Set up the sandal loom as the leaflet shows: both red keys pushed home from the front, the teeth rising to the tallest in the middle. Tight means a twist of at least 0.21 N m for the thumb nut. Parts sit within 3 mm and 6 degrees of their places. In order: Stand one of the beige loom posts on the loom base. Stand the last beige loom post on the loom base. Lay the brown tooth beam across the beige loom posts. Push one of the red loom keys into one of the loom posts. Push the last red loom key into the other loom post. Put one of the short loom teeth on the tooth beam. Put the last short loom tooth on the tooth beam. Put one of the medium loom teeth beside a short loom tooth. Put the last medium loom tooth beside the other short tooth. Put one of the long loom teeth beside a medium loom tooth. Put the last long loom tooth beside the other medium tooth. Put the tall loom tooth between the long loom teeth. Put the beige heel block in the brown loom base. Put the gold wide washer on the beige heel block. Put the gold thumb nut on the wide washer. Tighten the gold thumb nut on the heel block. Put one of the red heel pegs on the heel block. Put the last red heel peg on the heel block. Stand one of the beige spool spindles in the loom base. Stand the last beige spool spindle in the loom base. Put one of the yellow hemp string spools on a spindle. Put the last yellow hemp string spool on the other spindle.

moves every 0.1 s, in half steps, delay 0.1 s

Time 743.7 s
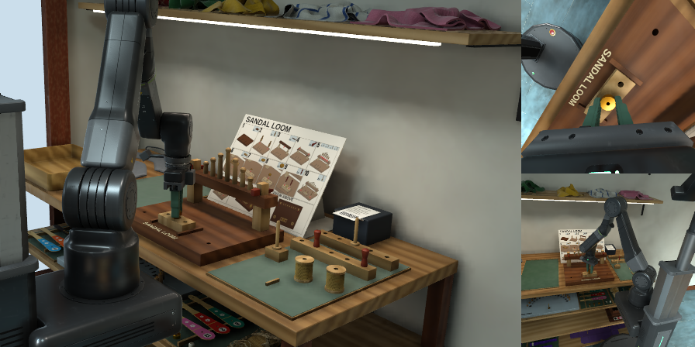C515 R452639653500600500519500598025e433505605

R501498498501606498500
R500498500502606501500
R500498500503606500500
R502498501501604498500
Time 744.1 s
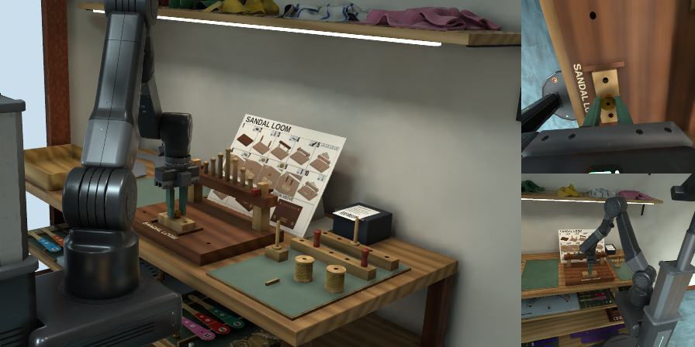C515 R452639653500600500583500556025e433505604

R502498501501606498500
R503498500503606500500
R503498500503606500500
R503498500501606498500
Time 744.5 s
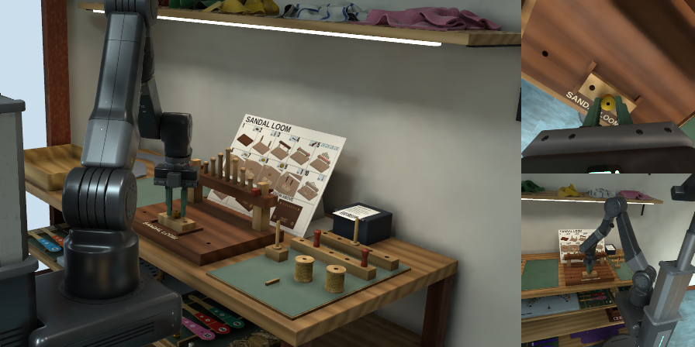C515 R452639653500600500598500481025e433505604

R503498500501606498500
R503498500501606498500
R503498500501606498500
R503498500501606498500
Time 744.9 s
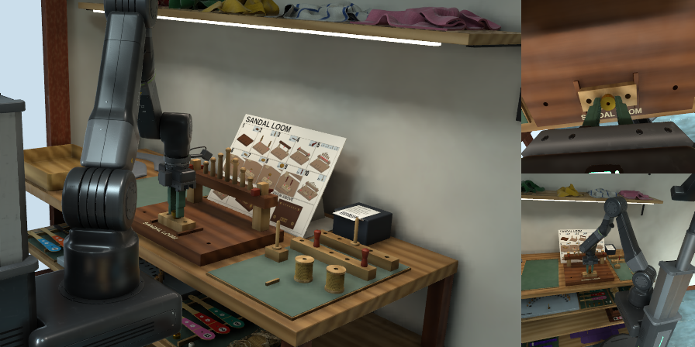C515 R452640653500600500556500417025e433505604

R503498500501606498500
R503498500501604498500
R504498498500604500500
R504498498500606500500
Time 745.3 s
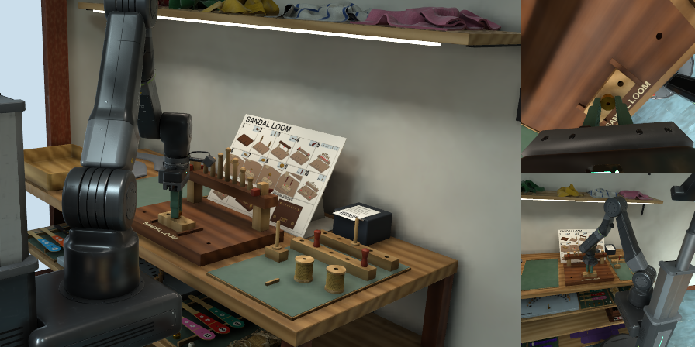C515 R452640653500600500481500402025e433505605

R504498498501606498500
R504496498500606500500
R504496498500606500500
R504496498500578500500
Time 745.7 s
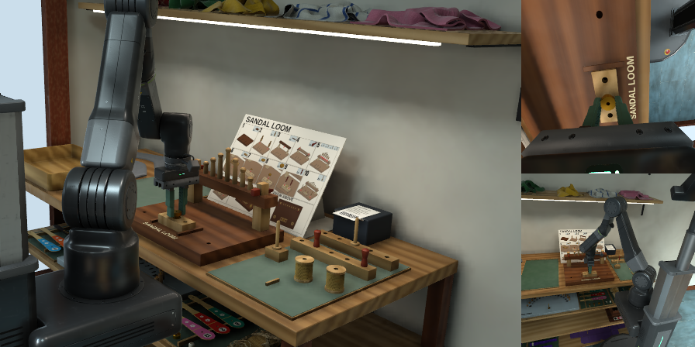C515 R452640654500600500412500452025e433505605

R502496497500536500500
hold
hold
R501498498500500500500
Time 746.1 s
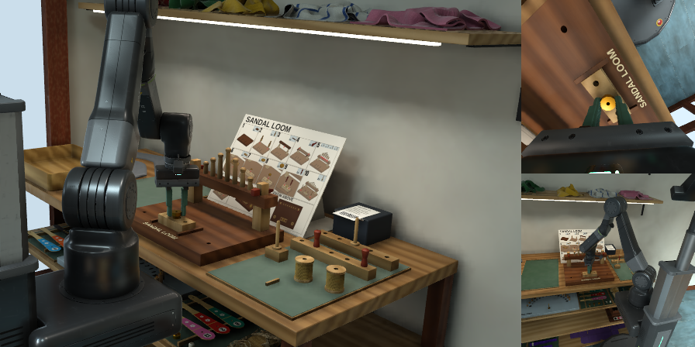C515 R452640654500600500403500476025e433505605

hold
hold
hold
R501498498500500500500
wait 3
R501498498500498500511
hold
R501498498500500500500
hold
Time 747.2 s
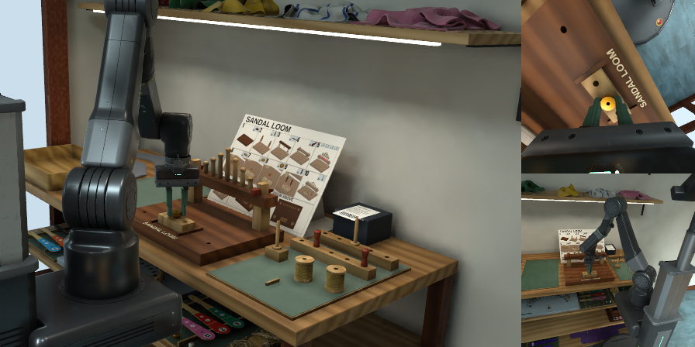C515 R452640654500600500403500477025e433505605

R500500497500498500500
R500498497500466500500
R501498496500420500500
R502496497500394500500
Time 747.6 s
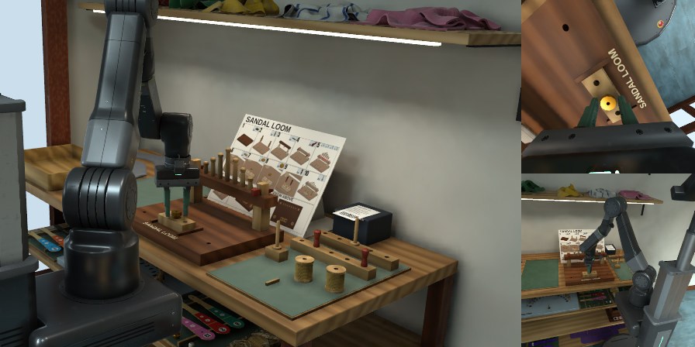C515 R452640654500600500405500468036e433505605

R502498497500388500500
R501498498500388500500
R500500497500388500500
R500498497500388500500
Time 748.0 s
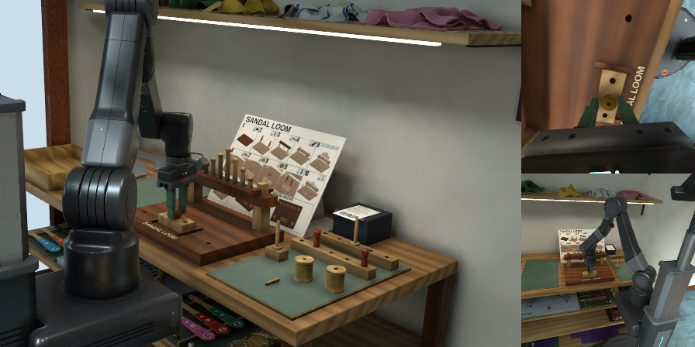C515 R452639654500600500458500409036e433504604

R500498497500388500500
R501498498500388500500
R501500498500388500500
R500500497500388500500
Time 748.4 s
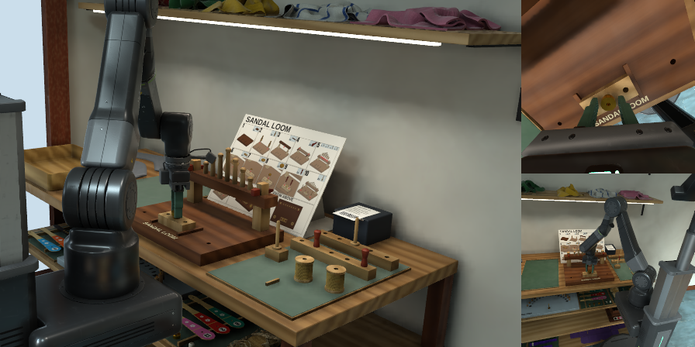C515 R452639654500600500548500412036e433505605

R500498497500388500500
R500498497500388500500
R501498498500388500500
R501498498500388500500
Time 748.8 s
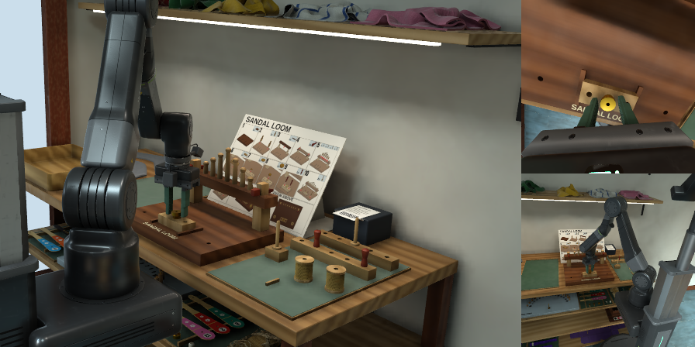C515 R452639654500600500594500466036e433504604

R501498498500388500500
R500498497500388500500
R500500497501388498500
R500500497501388498500
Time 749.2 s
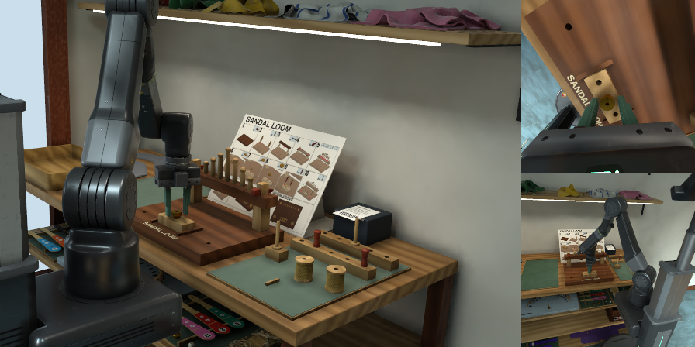C515 R452639654500600500588500547036e433504604

R500498497500388500500
R501498498500388500500
R501498498500388500500
R500498497500388500500
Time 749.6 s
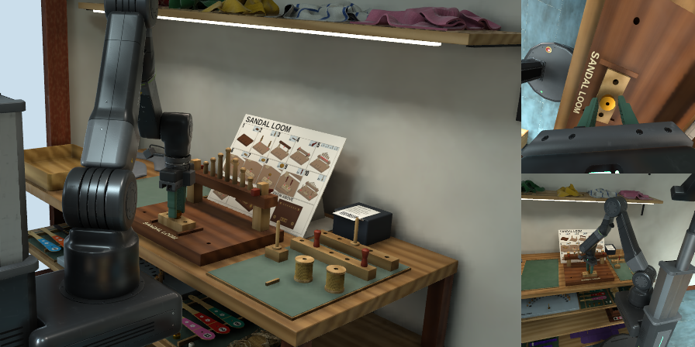C515 R452639654500600500525500597036e433504604

R500498497500388500500
R500498497500388500500
R501500498500388500500
R501500498500414500500
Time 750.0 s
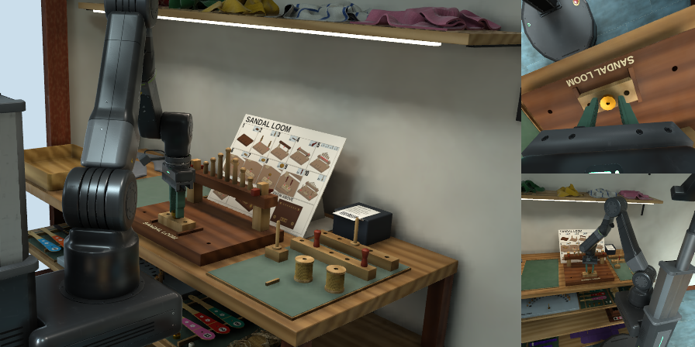C515 R452639654500600500445500584036e433504604

R501500498501450498500
R500500497501478498500
R500500497500492500500
hold
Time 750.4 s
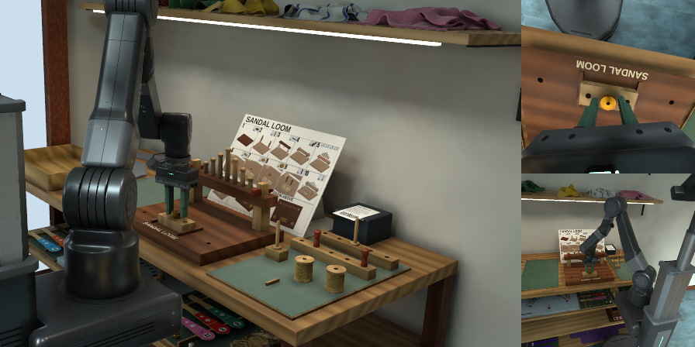C515 R452640654501600500415501552036e433505605

R501498498500500500483
hold
hold
hold
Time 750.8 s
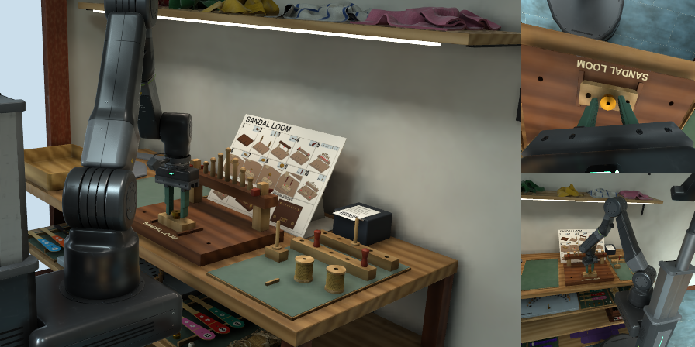C515 R452640654501600500414501551036e433505605

hold
hold
R501498496502502501500
R501498496502534501493
R501498496500578500504
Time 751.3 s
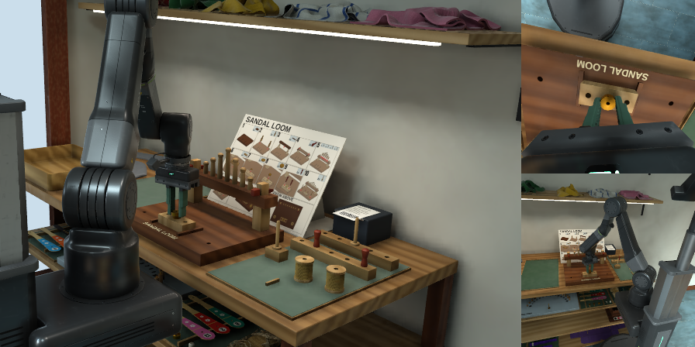C515 R452640654500600500414500552026e433505605

R500498497500604500500
R500498497500610500500
R500498497502612501500
R500498497502612501500
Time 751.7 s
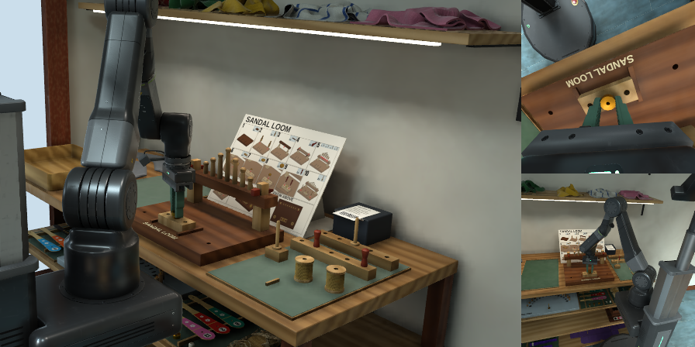C515 R452640654501600500465500594025e433505605

R500498497502612501500
R500498500502612501500
R500498500502610501500
R500498500502610501500
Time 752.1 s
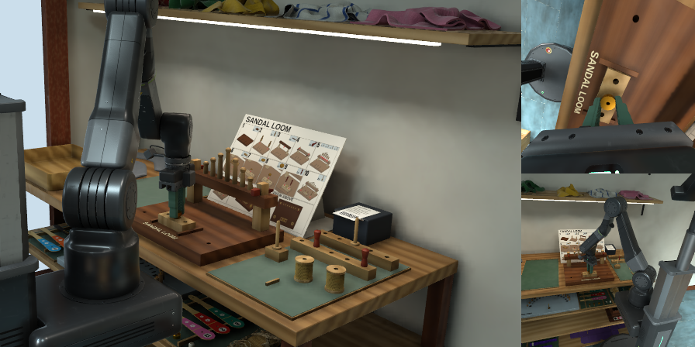C515 R452640653500600500546500589026e433505605

R500498500503612500500
R502498501503612500500
R502498501503612500500
R502498501503612500500
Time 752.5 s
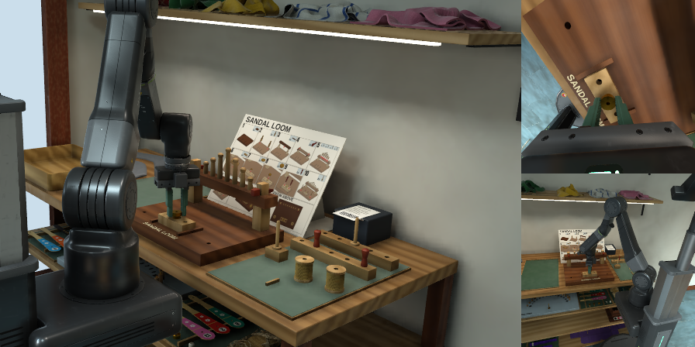C515 R452640653500600500596500527026e433505605

R502498501503612500500
R502498501501612498500
R503498502501610498500
R504498501501610498500
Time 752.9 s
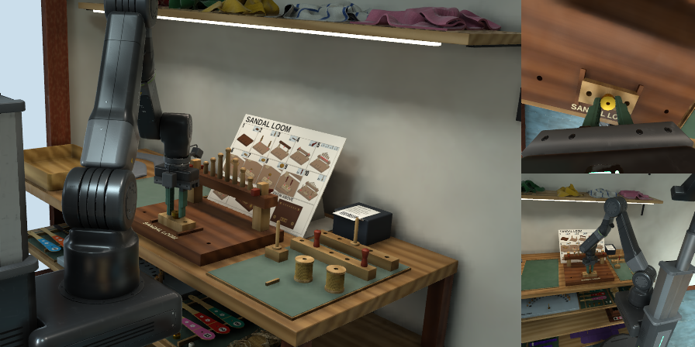C515 R452640653500600500585500447026e433505605

R504498501501612498500
R504498501501612498500
R504498501501612498500
R506498499501610498500
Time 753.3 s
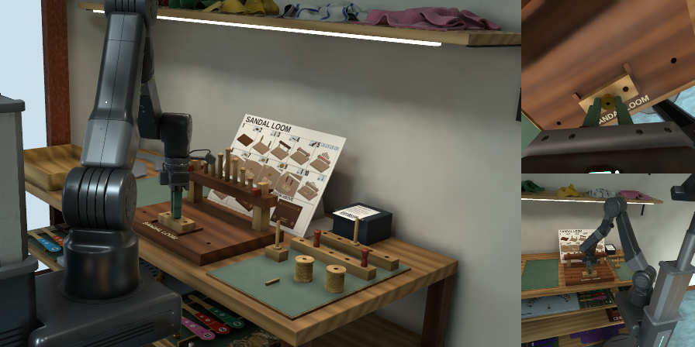C515 R452640653500600500519500402026e433505605

R504498498501580498500
R504498498501538498500
hold
hold
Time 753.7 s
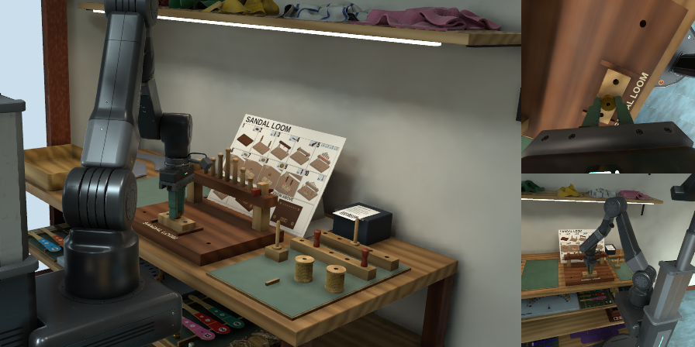C515 R452640653500600500465500406027e433505605

R501498498500534500500
R501498498500562500500
R500498500500548500490
hold
